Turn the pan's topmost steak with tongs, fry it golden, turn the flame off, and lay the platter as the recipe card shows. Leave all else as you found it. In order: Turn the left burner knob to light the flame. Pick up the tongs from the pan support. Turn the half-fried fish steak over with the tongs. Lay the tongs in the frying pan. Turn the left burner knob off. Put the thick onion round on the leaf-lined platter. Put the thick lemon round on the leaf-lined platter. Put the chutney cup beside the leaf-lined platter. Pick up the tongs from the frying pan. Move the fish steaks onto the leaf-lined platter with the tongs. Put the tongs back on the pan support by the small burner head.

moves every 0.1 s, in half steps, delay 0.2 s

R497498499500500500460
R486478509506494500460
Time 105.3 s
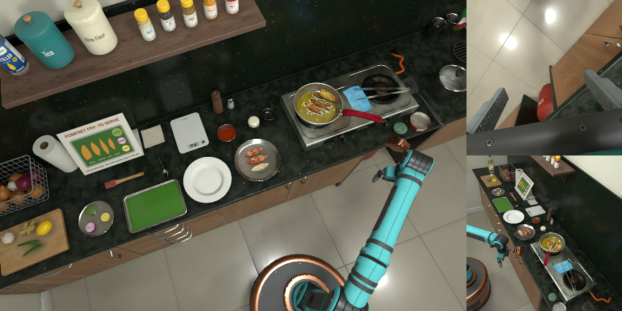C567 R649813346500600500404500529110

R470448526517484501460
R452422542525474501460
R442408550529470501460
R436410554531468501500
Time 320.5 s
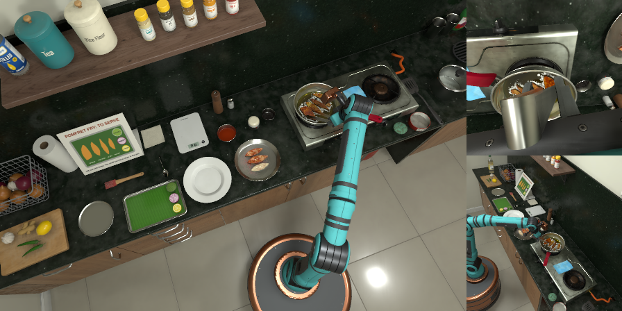C567 R599810420484595526414500449030

R487514513
R482506519
R479500525
R477498528
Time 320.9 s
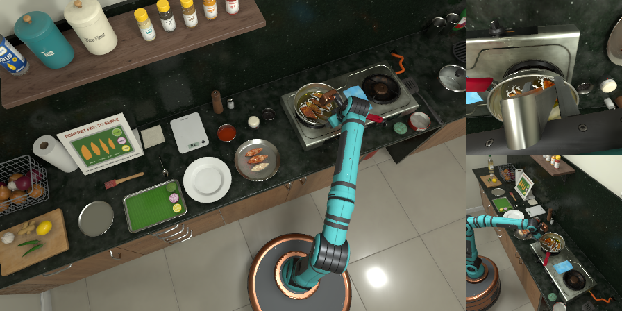C567 R598814421485595526414500449030

R478498529
hold
R492496509
hold
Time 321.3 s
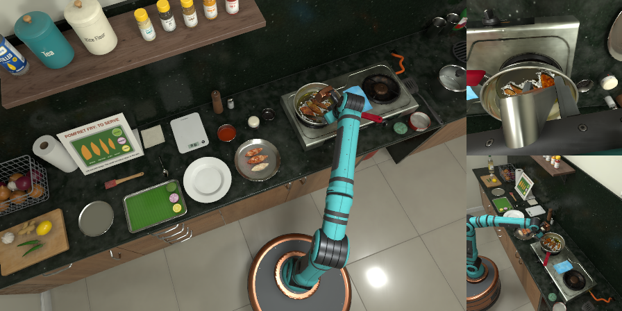C567 R595815426485595525414500449030

R497496498
hold
hold
R499496497500498500490
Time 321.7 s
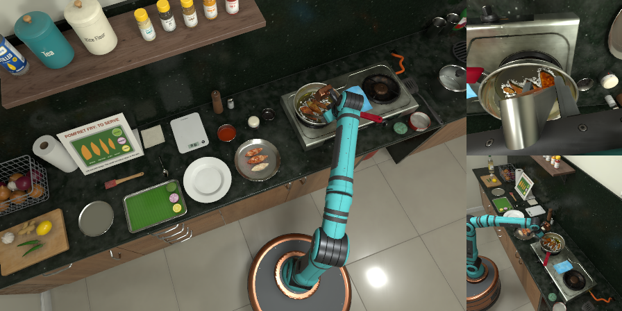C567 R594815427485595526414500449030

R499496497500498500490
R499496497500500500490
R498496496500500500490
R499486497500500500490
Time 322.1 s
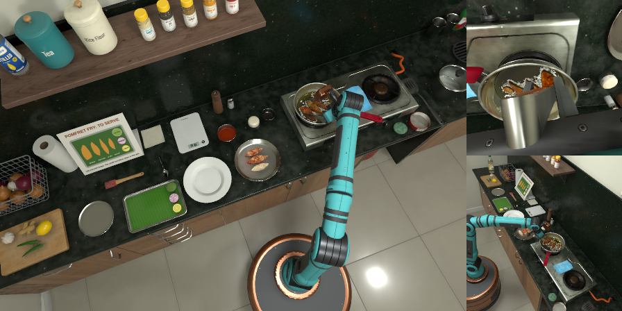C567 R594815427484595525414500449028

R503466499
R504440500
R507414500501500498500
R497402493
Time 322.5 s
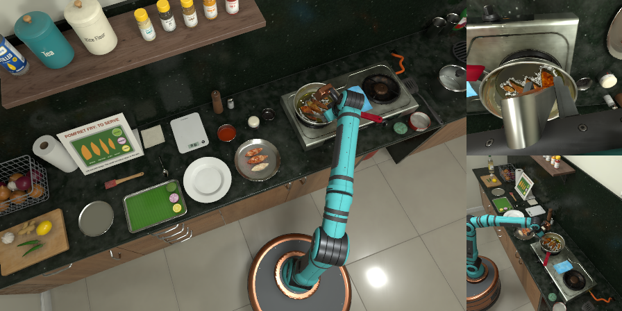C567 R595812427484596525414499449028

R477400484
R442414465
R402432446500502500500
R370454429
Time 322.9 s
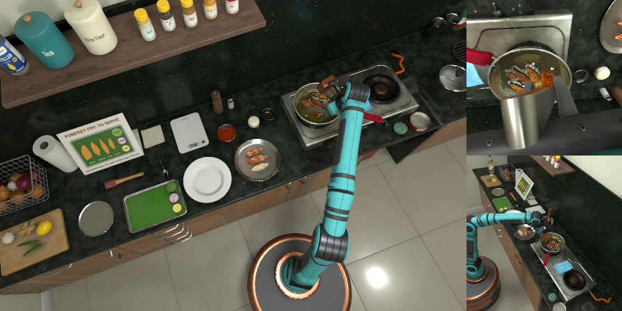C567 R594797426485596525414500449028

R351474421502504501500
R347492417
R346502415502504501500
R345510416
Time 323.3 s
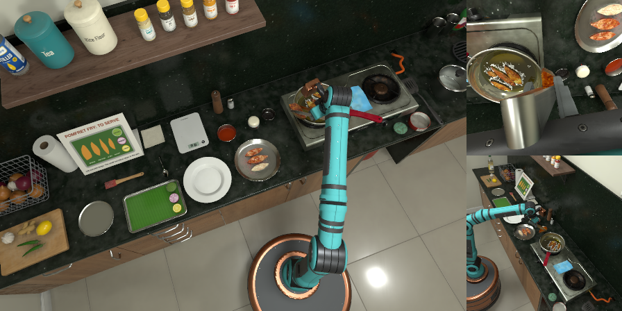C567 R573790415486596525413501450028

R344512414499504502500
R343514415
R345514417501504503500
R345516416
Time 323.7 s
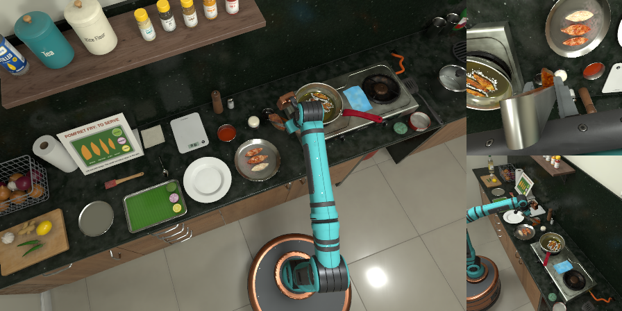C567 R547792402487596526412501452028

R345516417501504503500
R345516416
R345516417
R345516416499502502500
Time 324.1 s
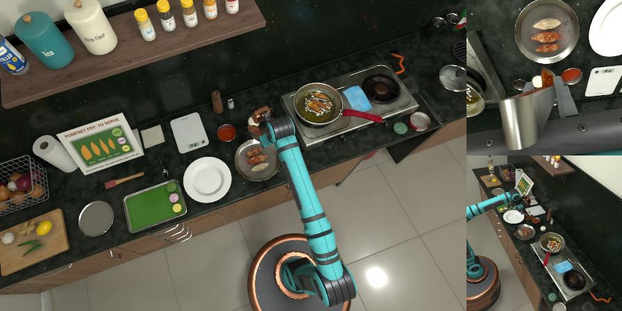C567 R522795388488596526411501454028

R345516417499504502500
R345516417
R344516418501504503500
R343516417
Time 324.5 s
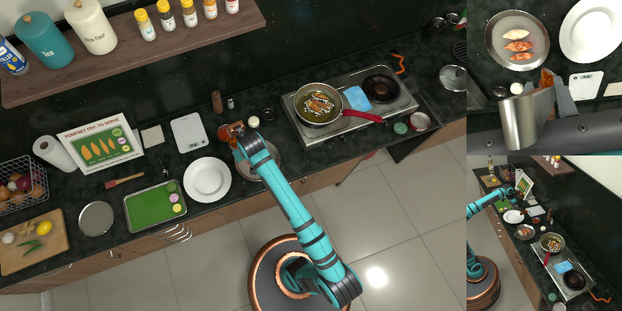C567 R496798375489596526410501456028

R343516416501504503500
R343516415
R345516416499504502500
R344516417
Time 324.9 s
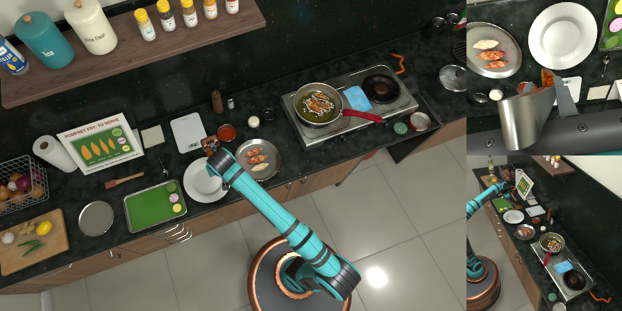C567 R470800361489596527409501458028

R345516416499504502500
R344516417
R346516419499504502500
R346516418
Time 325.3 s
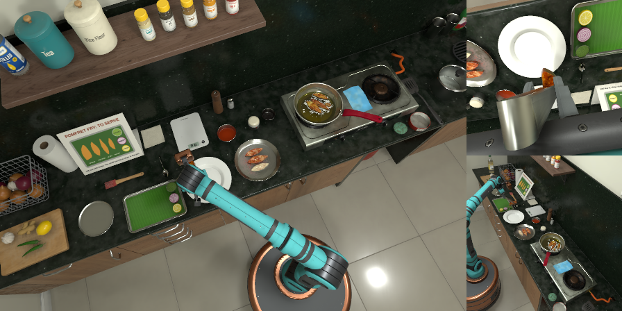C567 R444803348489596527408501460028

R346516418499504502500
R346516418
R346516418499504502500
R348520418
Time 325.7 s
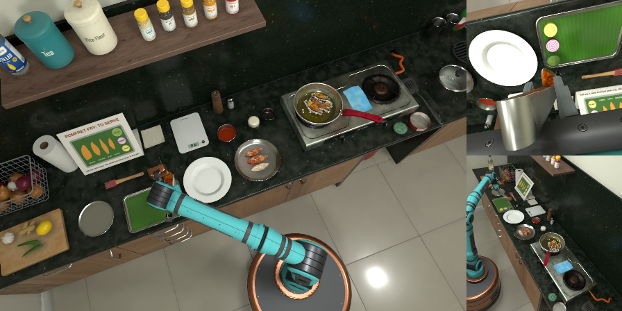C567 R419806334490596527408501462028

R349526419
R358542424500502500500
R367564428500504500500
R377588434
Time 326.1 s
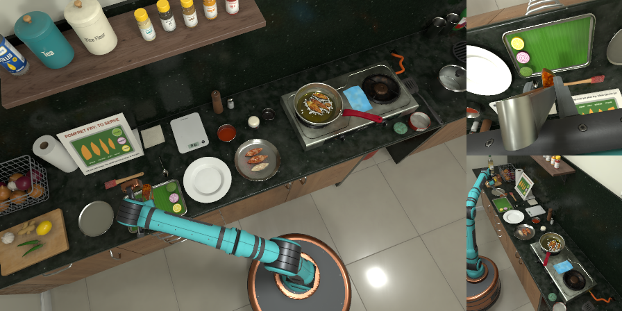C567 R393810321490596527407501463028

R387606437
R412594450499502502500
R447560469
hold
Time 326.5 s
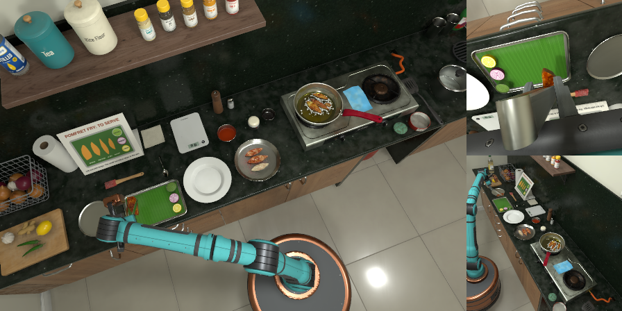C567 R373825310491596527406501465027

R499502497501500503500
R503496499
hold
hold
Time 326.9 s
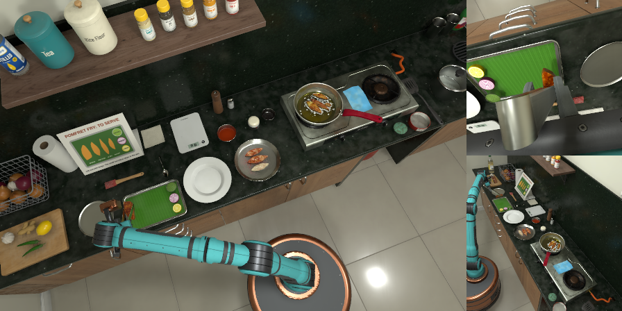C567 R368831308490596527406500465028

hold
R504496500
R506496500
hold
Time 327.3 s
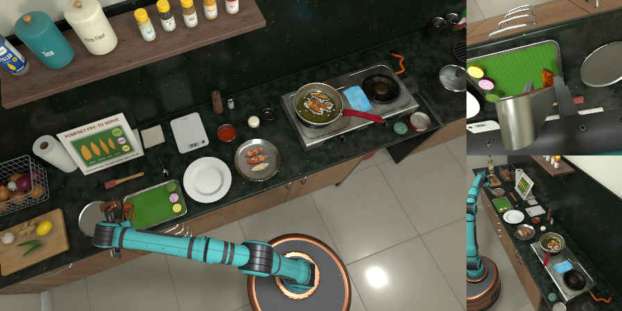C567 R368831307490596527406500465028

hold
R504496500
hold
hold
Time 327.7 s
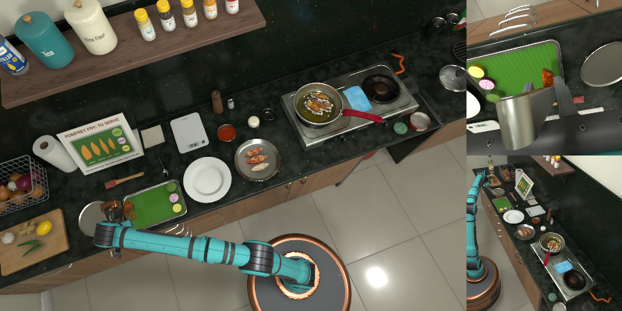C567 R368831308490596527406500465027

hold
R508526503502496501500
R512554507502494501500
R512566507
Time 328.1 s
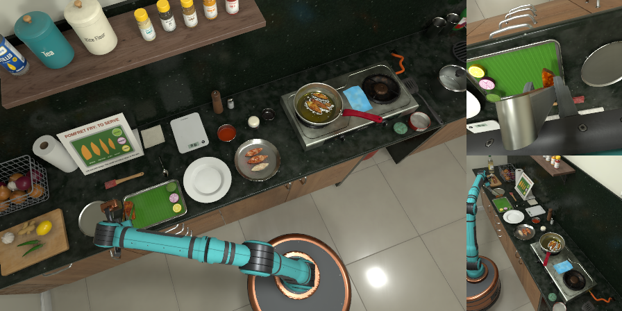C567 R368831308490596527406500465027

R509556504
R504542500
R503534497
R503522497
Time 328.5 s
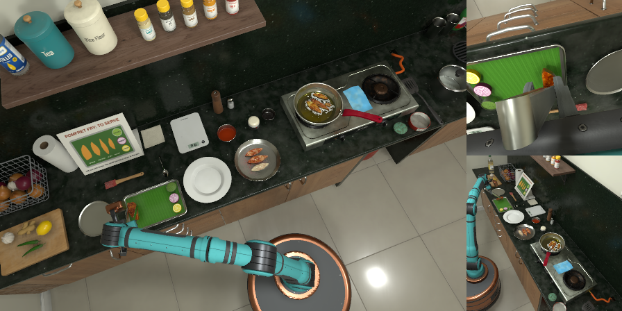C567 R370841309489596527407500463027

hold
R503500499
hold
hold
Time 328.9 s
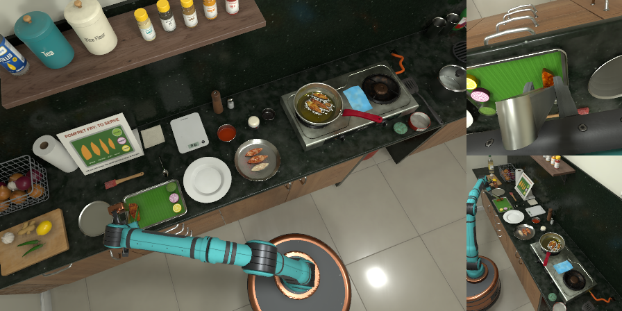C567 R370845309489596528407500463027

R503496499502500501509
hold
hold
R503492499
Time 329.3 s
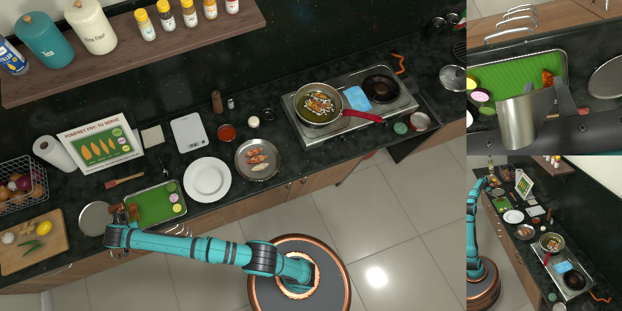C567 R370845309489595528407500463027

R503476499
R503454499500500500509
R506424500499500502509
R516402504
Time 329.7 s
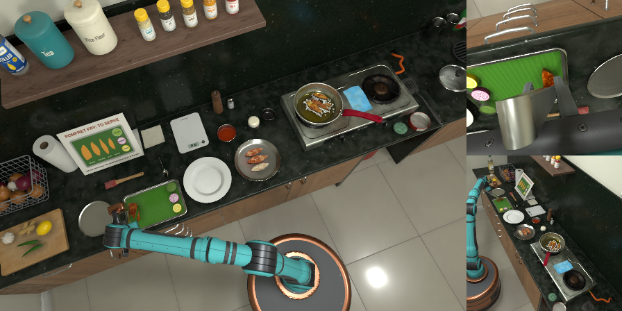C567 R370844309489595528407500463028

R544388520500498500500
R578384538502496501500
R608396554502494501500
R629412564502494501500
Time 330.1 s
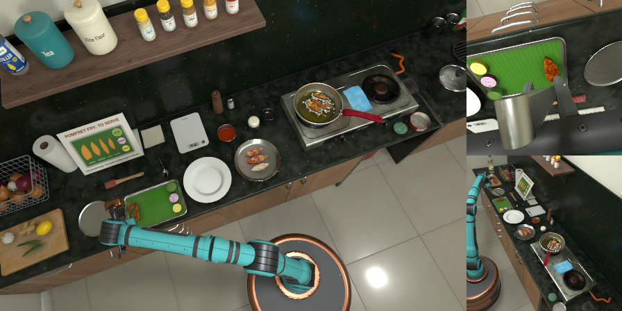C567 R373829311489595528407500462028

R642438571502494501500
R648458575502494501500
R654474577504492502500
R658480578504492502500
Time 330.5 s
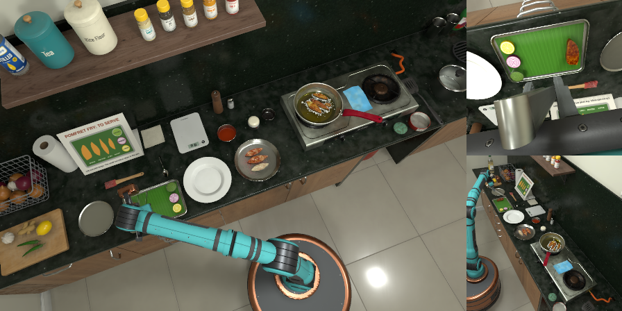C567 R394815321487595528409499459028

R659484579504492500500
R659484580503494499500
R657484581503494499500
R657484580502494501500
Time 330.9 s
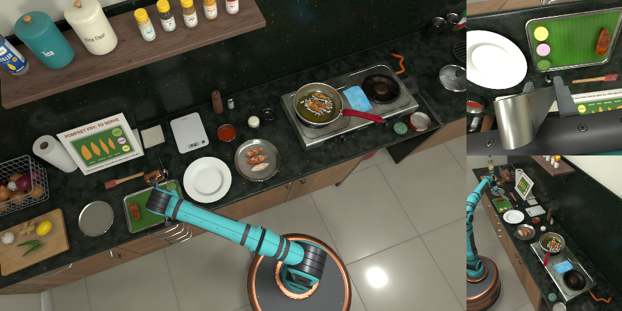C567 R420813335485595528411499455028

R659484581502492501500
R659484581502492501500
R659484581504492500500
R659484581504494500500
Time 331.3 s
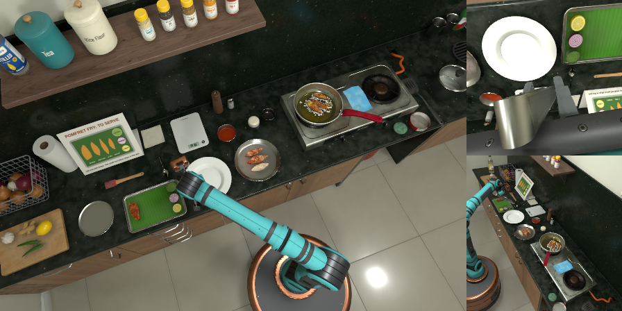C567 R446811349483595528413499451028

R659484582504494500500
R659484581503494499500
R657484580503492499500
R658484580503492499500
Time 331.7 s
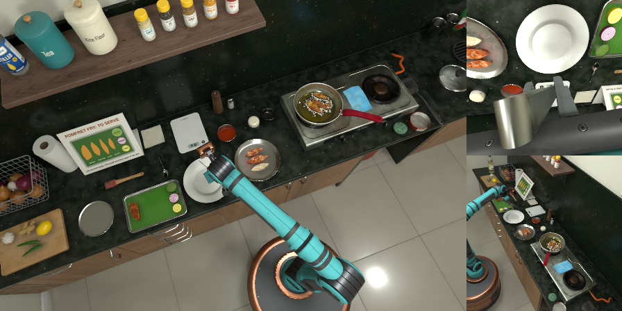C567 R471808362481594529415499447028

R658484580503492499500
R659484582503494499500
R659484582503494499500
R660484582503494500500
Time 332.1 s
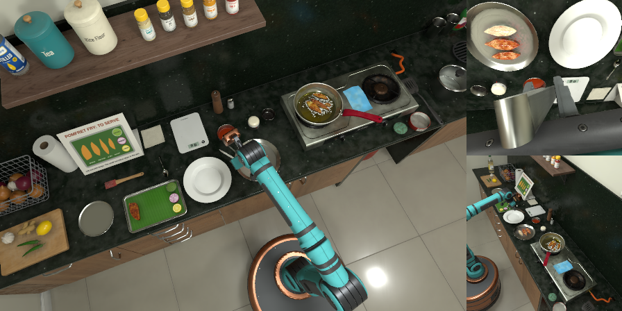C567 R497806376479594528418499443028

R657484582503494500500
R658484583503494500500
R657484584503492500500
R657484584503492500500
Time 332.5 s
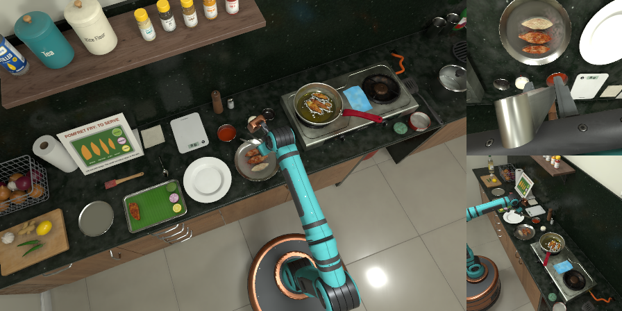C567 R523804389477593528420499440028

R659484583503492500500
R659486583503494500500
R657486583503494500500
R658486583503494500500
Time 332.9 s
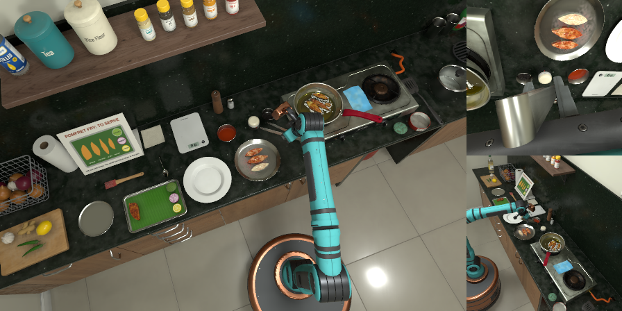C567 R549802403475593528423499436028

R658486582503494500500
R659488582503492500500
R657496583
R654506583501492499500
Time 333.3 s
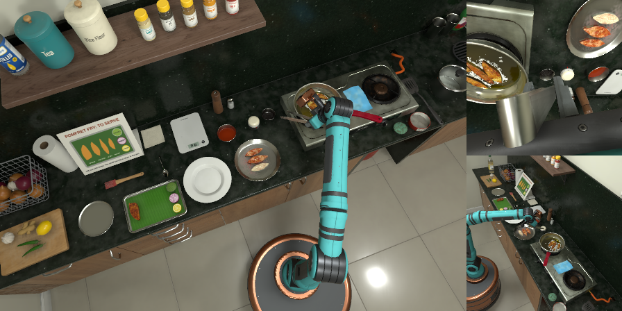C567 R575800417474592529426499433028

R653520582501494499500
R644528578501494501500
R603524555501496501500
R555512529
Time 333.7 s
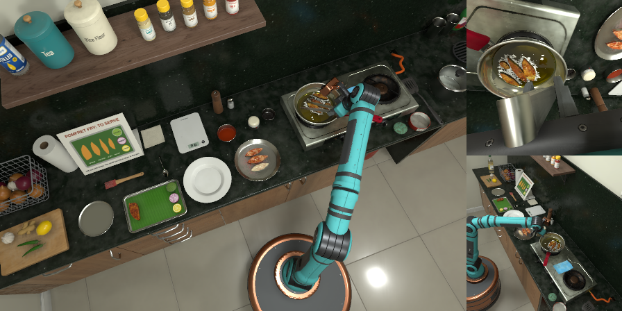C567 R601801430472592528429500430028

hold
hold
hold
hold
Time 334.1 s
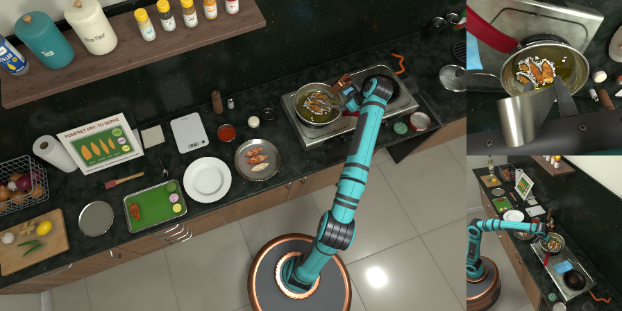C567 R611804436471592528429500429028

hold
R497496497
R494496497
R493496496
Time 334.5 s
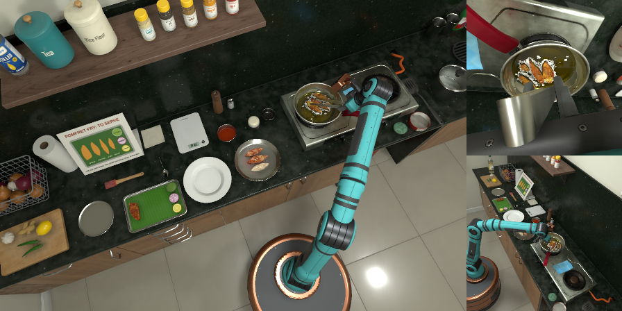C567 R611804436471592528429500429028

hold
hold
hold
R520514480499500499500
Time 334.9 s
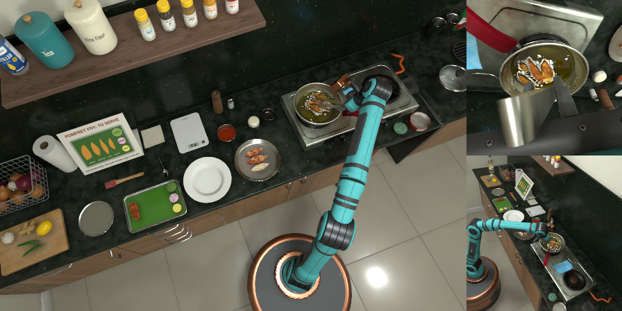C567 R610804436471592528429500429028

R538528462
R551540452497500497500
R547540453
R533538468
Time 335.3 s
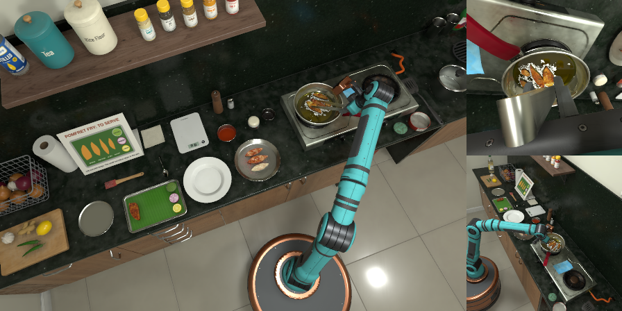C567 R614807433472592528429500429028

R520536477
R509532489
R500528497
R492518506
